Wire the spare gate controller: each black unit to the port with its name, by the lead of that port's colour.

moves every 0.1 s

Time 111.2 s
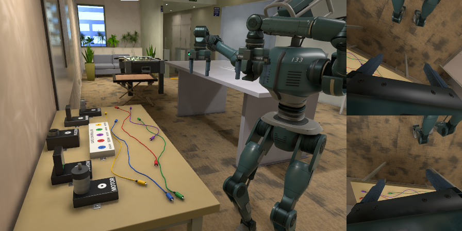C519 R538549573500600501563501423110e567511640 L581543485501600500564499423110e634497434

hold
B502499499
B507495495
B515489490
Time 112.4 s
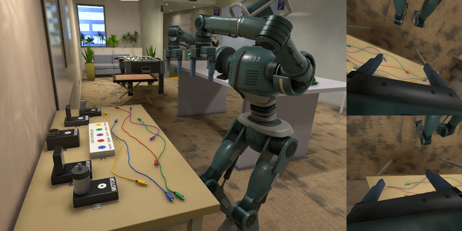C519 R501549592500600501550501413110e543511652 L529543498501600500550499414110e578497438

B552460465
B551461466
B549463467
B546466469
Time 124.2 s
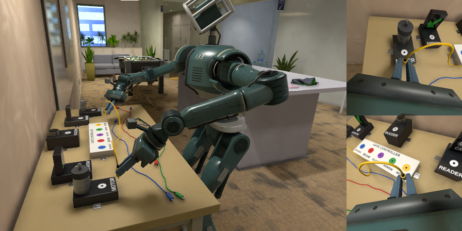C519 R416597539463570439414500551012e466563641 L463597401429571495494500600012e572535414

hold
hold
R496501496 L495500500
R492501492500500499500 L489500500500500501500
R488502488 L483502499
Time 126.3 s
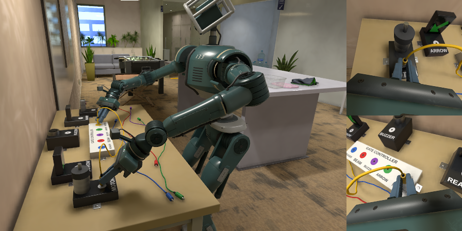C519 R408605529464570438414500551012e461567629 L451604400428569495493500600012e557536414

R498521499504500496500 L501524500
R499524500 L503528499502500494500
R499527501505500496500 L504531499501500493500
R500528501 L504531499
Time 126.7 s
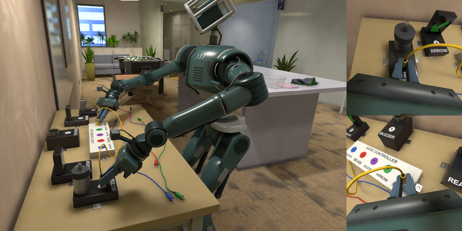C519 R408605529465570438414501550012e461567629 L451605400428569495493500600012e556537414

hold
hold
hold
R500530501 L504531499501500491500
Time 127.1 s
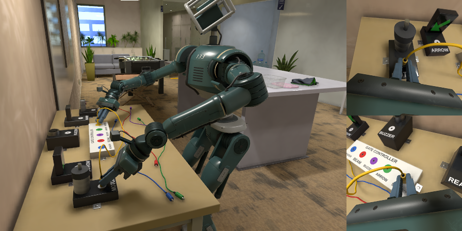C519 R409606529465570438414501550012e461567629 L451605400428569495493500600012e556537414

R501533502507501495500 L505534499
R501535502 L505536499501501491500
R501535502 L506538499501501490500
R501534502507500494500
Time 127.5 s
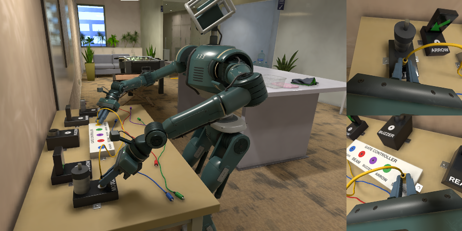C519 R409606529464570439414500551012e461568628 L451605400428569495493500600012e555537414

hold
hold
R501522501505500496500 L503524499501500493500
R501511500503500497500 L501512500500500496500
R500504500502500498500 L500505500500500498500
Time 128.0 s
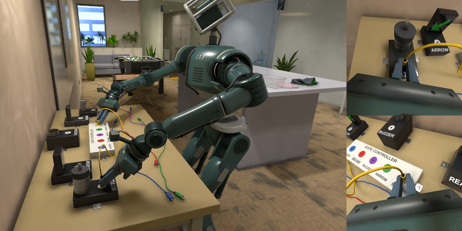C519 R409606529464570439414500551012e462568629 L451605400428570495493500600012e557537414

R500500500501500499500 L499499500500500499500e499493499
R500499499500500500500 L499498500e498494501
hold
hold
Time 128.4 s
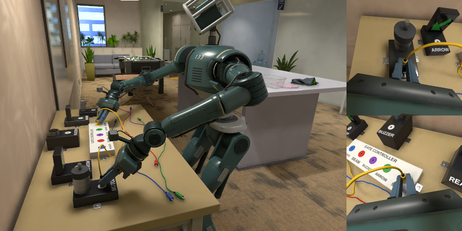C519 R409606529464571439414500551012e462567629 L451605400429571495493500600012e557536414

hold
R500499500500500500515 L499499500500500501515
R500500500 L499500500
L501500500
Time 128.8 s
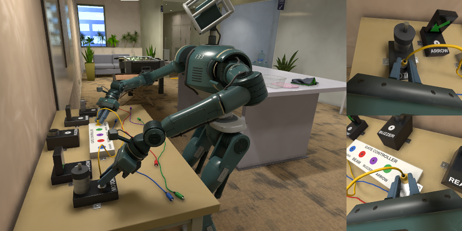C519 R409606529464571439414500551025e462567629 L450605400429570495493500600023e556535414

R501501502 L503501500
R503496504 L506496500
R504492507 L511490501
R507485512 L520481501498501498500
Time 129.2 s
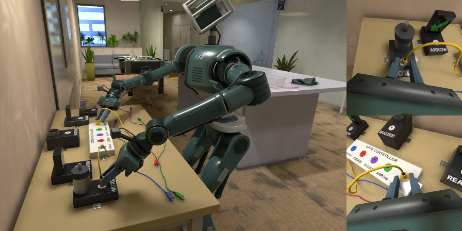C519 R410604531464571439414500551027e462566631 L453603400429570495493500600027e560535414

R510480517503499499500 L527475501496503494500
R512479519508497498500 L526474501494506490500
R510481518513496496500 L521479501493508486500
R508485515516495495500 L517484501492509484500
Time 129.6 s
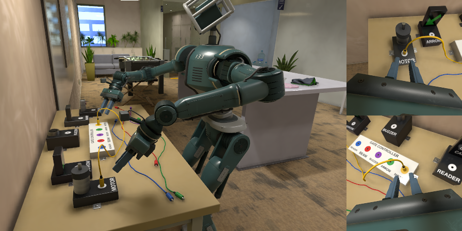C519 R414595538468578446412498548027e462560636 L463592401438578494501508600027e569532414

R507487512516495495500 L516486501492509484500
R507488511516495495500 L515486501491509484500
R506488512517495496500 L515486501491509484500
R506488512516495496500 L515487500491509484500
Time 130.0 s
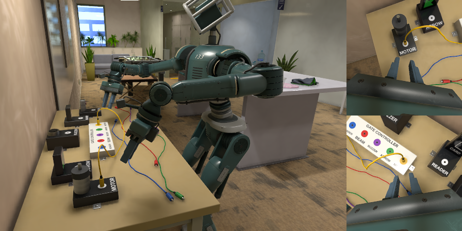C519 R417590543477590464409493540027e457553631 L470586401457590491518518597027e567529414

R507488512516496495500 L516487500492509484500
R507488511516496495500 L517488499492509484500
R506488512516496496500 L518490499491509484500
R506489513516495496500 L519492498491509484500
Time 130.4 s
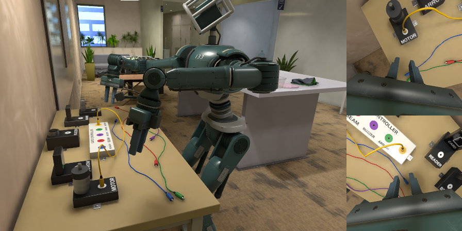C519 R420584548485598485406491532027e453547625 L477581401478596484536523591027e564526414

R506489513516495496500 L519495498492509484500
R507492514516495495500 L520499496492509484500e494493501
R507495515516496495500e495483488 L520502495491509484500e495494501
R506500516516496495500e496480490 L520505495491509484500e495495501
